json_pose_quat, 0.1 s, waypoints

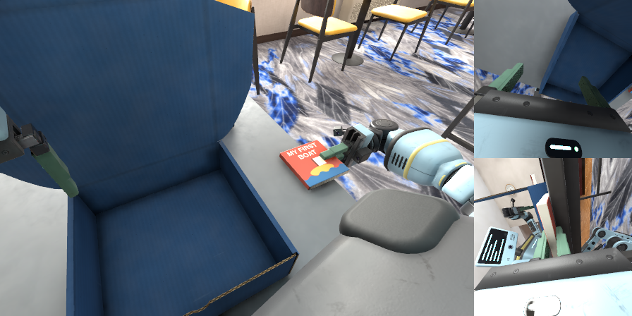R 398 -469 7, 18 98 1, 1 1 -100, 14. L 469 70 202, 0 0 -100, 0 -100 0, 110. Base. Head -37 46. Camera 210 -49 424, 55 -42 -72, -61 -80 0
{"right": {"position": [0.398, -0.469, 0.007], "rotation": [0.707, -0.701, 0.058, -0.067], "gripper": 0.014}, "left": {"position": [0.469, 0.070, 0.202], "rotation": [0.000, 1.000, 0.000, 0.000], "gripper": 0.110}, "base": [0.000, 0.000, 0.000], "head": [-0.650, 0.799]}

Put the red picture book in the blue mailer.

{"right": {"position": [0.396, -0.468, 0.028], "rotation": [0.707, -0.702, 0.057, -0.070], "gripper": 0.008}, "head": [-0.643, 0.799]}
